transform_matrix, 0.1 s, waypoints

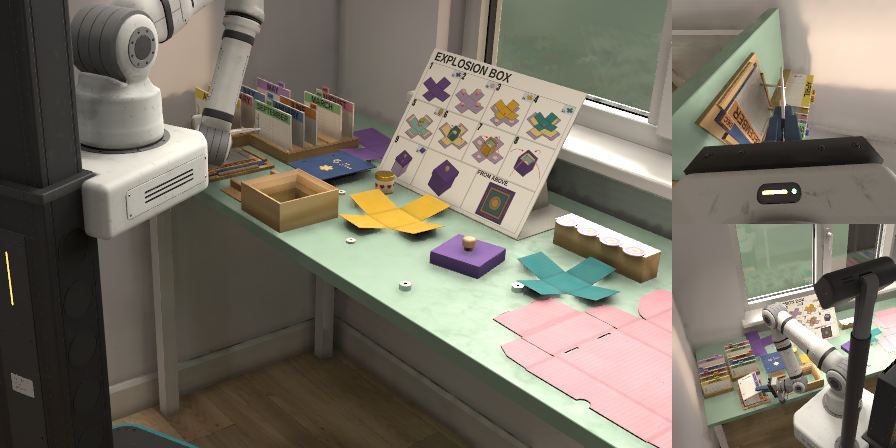R 480 131 52, 76 60 -26, 13 26 96, 3. Base. Camera -1118 -1030 713, 81 43 -40, 47 -88 3
matrix: -0.643 0.126 0.756 0.480 0.757 0.255 0.601 0.131 -0.117 0.959 -0.259 0.052; gripper: 0.003
base: 0.000 0.000 0.000

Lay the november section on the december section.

matrix: -0.657 0.108 0.747 0.480 0.743 0.260 0.616 0.129 -0.128 0.960 -0.251 0.022; gripper: 0.000
base: 0.000 0.000 -0.001
